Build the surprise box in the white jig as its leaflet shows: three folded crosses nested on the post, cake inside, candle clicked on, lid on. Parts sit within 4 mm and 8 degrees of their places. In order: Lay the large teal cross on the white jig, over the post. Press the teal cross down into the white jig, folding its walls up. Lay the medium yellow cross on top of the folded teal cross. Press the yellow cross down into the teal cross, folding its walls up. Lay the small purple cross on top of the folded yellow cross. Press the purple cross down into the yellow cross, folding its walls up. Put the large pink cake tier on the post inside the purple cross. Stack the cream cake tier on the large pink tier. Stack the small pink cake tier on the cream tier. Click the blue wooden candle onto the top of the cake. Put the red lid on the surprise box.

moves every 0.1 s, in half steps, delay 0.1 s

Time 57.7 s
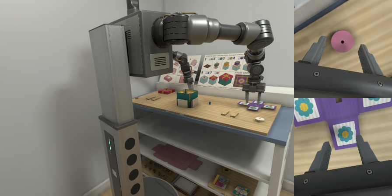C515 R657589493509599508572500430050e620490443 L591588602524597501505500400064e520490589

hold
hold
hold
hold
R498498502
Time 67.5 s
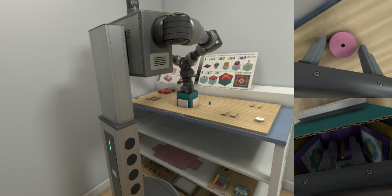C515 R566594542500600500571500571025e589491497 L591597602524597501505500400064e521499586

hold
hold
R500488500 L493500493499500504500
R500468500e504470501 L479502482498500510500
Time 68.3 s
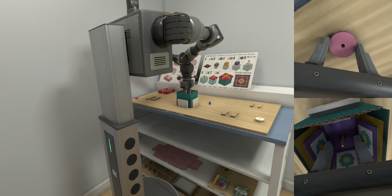C515 R566583542500600500571500571042e591482496 L585597597514599501505500400051e522497585

R506430491498502500500 L449496456498500522500
R516460479498506500500 L460488464
R540484451498512500500e541480455 L474460477
R564500421500518500500e565490425 L486424487500500502500
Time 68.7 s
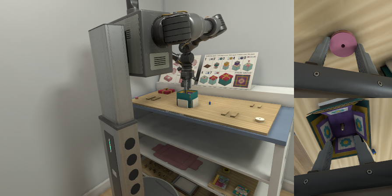C515 R567568540500600500572500570042e594471493 L575596588501600500505500400051e522494585

R583512398500524500500e578500403 L494394480
R591520387500526502500e576508392 L493382460500502502500
R591524385500526502500 L485392432
R589526387500526500500 L475414406500504500500
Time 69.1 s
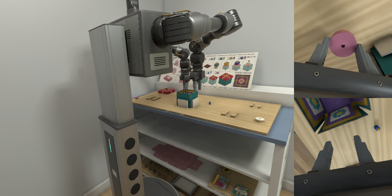C515 R582570523500600500581500558042e607471476 L573578584500600500505500400051e519480591

R588526391500526500500 L469444386498504500500
R590528389498526500500e541512382 L465468373498504500500
R590528389498526500500e533512380 L466488378498504502500
R591530387500526500500e525510379 L470500388500504502500
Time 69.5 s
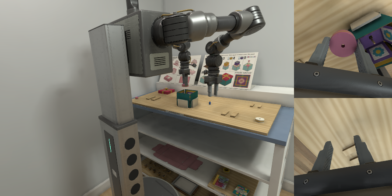C515 R599575501500600500590500543042e618474452 L567566563501600500502500400051e519472591

R589530389500526500500 L479504417
R589532387500526500500 L485506442500502500500
R589530389500526498500e504530383 L490506468
R588528391500524498500e495530389
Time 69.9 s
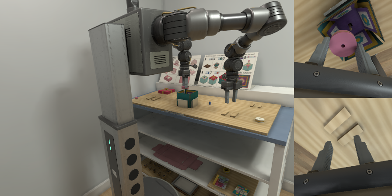C515 R617581478499600500596501526042e622477428 L562566545500600500500500400051e524472585

R585528396498524500500
R577524407498522500500
R559520428500518498500
R538512452500512498500
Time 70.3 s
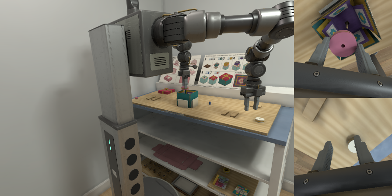C515 R634586458499600500599501510042e620482410 L562566544500600500500500400051e524473585

R522506472
R510502490
hold
hold
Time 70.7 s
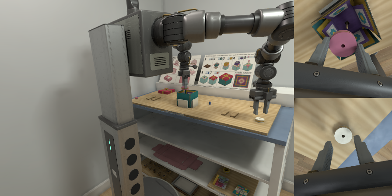C515 R639588451500600500600500505042e619483405 L562566544500600500500500400051e524473584

hold
R498500500500500500510
hold
hold
hold
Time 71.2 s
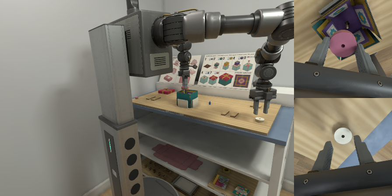C515 R639588451500600500600500505043e619483405 L562566544500600500500500400051e524473584

R500500500 L502502498
R500510500 L509512494500500498500
R500522500 L518528489499500494500
R500536500 L518548489
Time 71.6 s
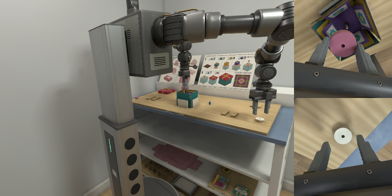C515 R639589451500600500600500505052e619483405 L563567543500600500500500400051e524474584

R500540500 L514560492501500496500
R500534502 L505558497
R500522502 L502546498
R498510500 L498538500
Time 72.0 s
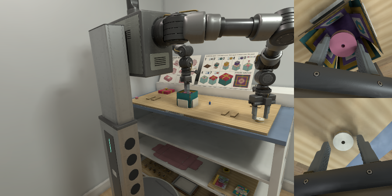C515 R639596451500600500600500505052e620488407 L566578542503600500500500400051e526482581

R498504500 L498538502
R500500500 L498542500
L500548500e502528492
L500546500
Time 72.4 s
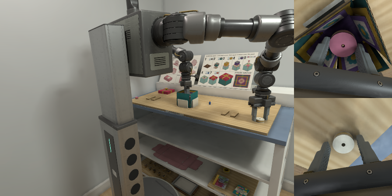C515 R639598451500600500600500505052e620489408 L565585542503600500500500400051e526487581

L500540500
L500530500
L500524500
hold
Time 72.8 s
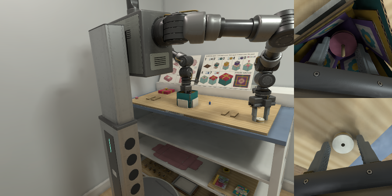C515 R639598451500600500600500505052e620489408 L565594542503600500500500400051e527493579

L498506500
hold
hold
hold
L500500500500500500500
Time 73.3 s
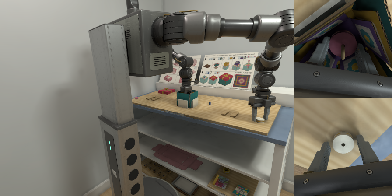C515 R639598451500600500600500505052e620489408 L565595542503600500500500400051e527493579

hold
hold
hold
L500500500
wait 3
R500500500500500500474 L500500500500500500510
L500500500500500500507
hold
hold
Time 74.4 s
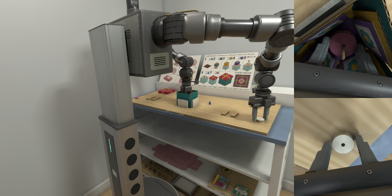C515 R639598451500600500600500505041e620489408 L566594542503600500500500400057e527493579

hold
R495490507 L498490500
R484478517 L498474502
R465462544500502500500 L498442502500500498500
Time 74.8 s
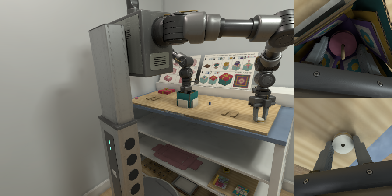C515 R639597451500600500600500505038e620488408 L566594542503600500500500400058e527493579

R441454576 L500408502
R422450601 L500392502
R411454611e510482585 L500400502
R411458611500502500500e507480599 L495426503500500502500
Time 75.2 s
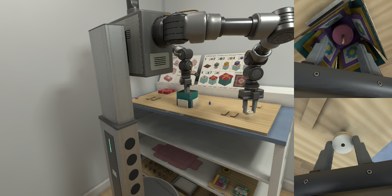C515 R629589464500600500600500504038e621485414 L565578542504600500500500400058e526482582

R411460613 L488450510499500504500
R411460613500502502500 L462476527498500508500
R411462615500502502500 L431494550499500514500e465480546
R409464615 L405508569499498518500e453472556
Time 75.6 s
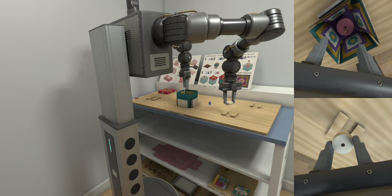C515 R612581486500600500600500503038e622482434 L563567544502600500500500400058e523474585

R409464615500502500500 L391516579498498520500e446480557
R409466613 L385522582498498522500e437496565
R411464613500502500500 L384522584500498522500
R409468615e439462627 L387524582500498522500
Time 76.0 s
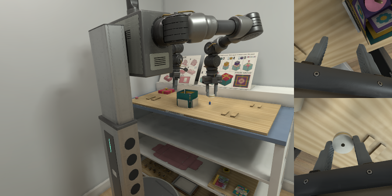C515 R594574509500600500600500502038e616479459 L543570559489599499501499400058e513471597

R409472613500502500500e430462623 L387526582500500522500
R417476606e426474610 L387524582500500522500
R422480597 L387524582500498522500
R441494572 L387526580500498522500
